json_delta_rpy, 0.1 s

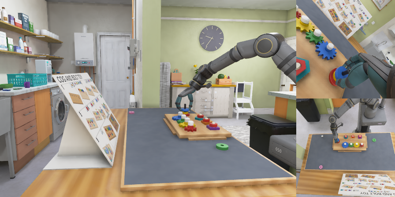R 436 -379 69, 1 0 -100, 100 -1 1, 34, tips 12 14 105, 18 62 106, 4 61 105. Base. Camera 727 595 265, -10 -98 -14, -99 10 1

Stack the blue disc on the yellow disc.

{"arm": {"grip": 0.24, "thumb": {"thumb_x": 0.0, "thumb_y": -6.6, "thumb_z": 1.1}, "index": {"index_x": 0.4, "index_y": 3.3, "index_z": 0.5}, "middle": {"middle_x": 0.6, "middle_y": 2.1, "middle_z": 0.7}}}
